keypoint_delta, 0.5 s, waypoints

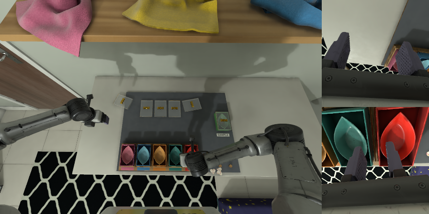R 137 727 -2, -5 99 16, 99 3 10, 36. L -335 655 177, 0 100 0, 100 0 -1, 81. Base. Head 0 69. Camera 822, 0 93 36, 100 0 0

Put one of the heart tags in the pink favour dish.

R693527483494495523493494531 L500500500500499500500500500 B500500500 E500500
